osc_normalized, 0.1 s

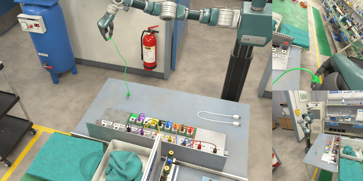R 399 -788 1229, 2 2 -100, 87 -49 1, 3, tips 16 35 124, 16 61 126, 7 45 63, -11 43 56, -22 42 51. Base. Camera 1561 -187 2003, -68 -27 -68, -32 95 -5

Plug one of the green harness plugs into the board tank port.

[0.043, 0.036, -0.167, 0.057, -0.052, -0.118, 1.00, 0.000, 0.000, 0.000, 0.000, 0.000, 0.000, 0.000, 0.000, 0.000, 0.000, 0.000, 0.000, 0.000, 0.000, 0.000, 0.000, 0.000, 0.000]
